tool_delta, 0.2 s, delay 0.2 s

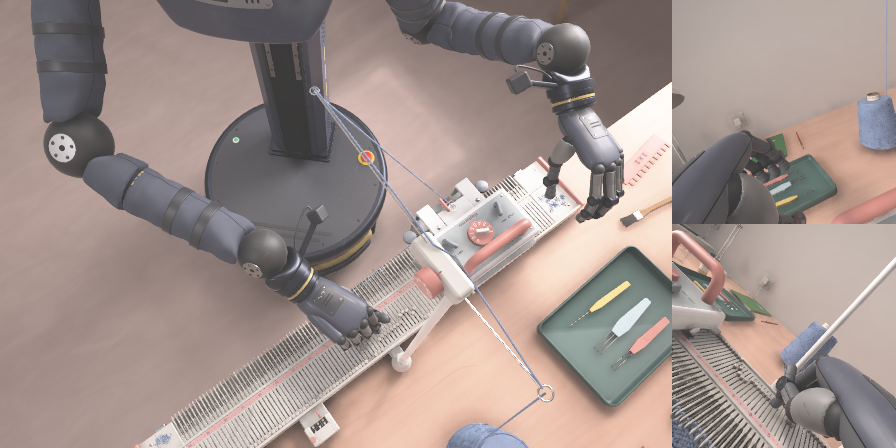R 34 918 162, 35 91 -23, 75 -42 -51, 0, tips 37 82 87, 23 59 127, 6 40 64, -10 37 58, -21 38 55. L 336 786 329, -10 84 -53, -54 40 74, 48, tips 15 -16 124, 21 -78 125, 4 -78 125, -12 -79 122, -27 -81 109. Camera 1721, -2 94 35, 100 2 0

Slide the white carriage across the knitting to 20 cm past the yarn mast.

R507491461t498500500i498496498m500500500r500500500l501500500 L516542518500482513501t500500500i500500500m500500500r500500500l500500500
